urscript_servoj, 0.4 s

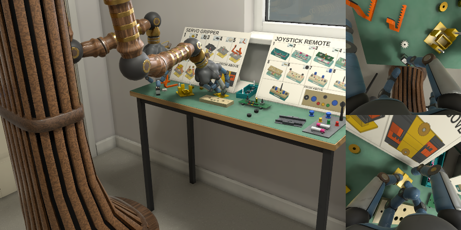R joints -18 6 2 87 -16 -63 120, 713 -124 22, 54 -9 -84, -17 -99 0, 11, tips 0 -15 179, 42 0 179, 0 16 179, 26 0 114. L joints -50 4 40 103 -3 -106 153, 547 142 75, 0 1 -100, 80 -60 0, 32, tips 0 26 179, 146 0 157, 0 -25 178, -146 0 157. Torso joints 488. Base. Camera -637 -1315 629, 61 70 -37, 74 -67 -6
servoj([-0.3178, 0.0986, 0.0293, 1.5140, -0.2791, -1.0990, 2.0944]) # right
rq_move(240) # right
set_thumb([0.000, -0.015, 0.179]) # right
set_index([0.042, 0.000, 0.179]) # right
set_middle([0.000, 0.016, 0.179]) # right
set_ring([0.026, 0.000, 0.114]) # right
servoj([-0.8670, 0.0740, 0.6903, 1.7994, -0.0564, -1.8538, 2.6639]) # left
rq_move(214) # left
set_thumb([0.000, 0.026, 0.179]) # left
set_index([0.146, 0.000, 0.157]) # left
set_middle([0.000, -0.025, 0.178]) # left
set_ring([-0.146, 0.000, 0.157]) # left
set_torso([0.488])
set_base([0.000, 0.000, 0.0000])

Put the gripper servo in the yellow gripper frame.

servoj([-0.3172, 0.0993, 0.0300, 1.5112, -0.2795, -1.0981, 2.0940]) # right
rq_move(248) # right
set_thumb([0.000, -0.010, 0.177]) # right
set_index([0.043, 0.000, 0.179]) # right
set_ring([0.026, 0.000, 0.113]) # right
set_middle([0.000, -0.026, 0.179]) # left
